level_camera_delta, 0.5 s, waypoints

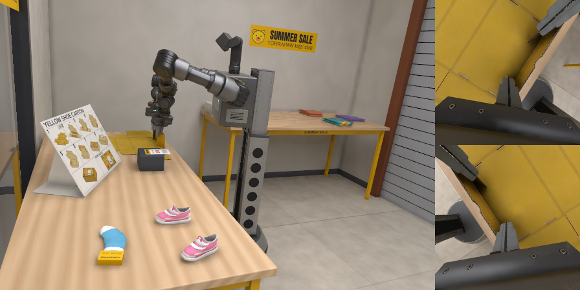R -339 476 1958, 1 95 -32, -100 1 -1, 2. L -289 477 1832, -21 95 24, 74 -1 67, 2. Base. Camera 550, 3 27 96, 100 -9 0

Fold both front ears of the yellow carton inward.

R461503513502579500528 L481503462498420499528 B500500500
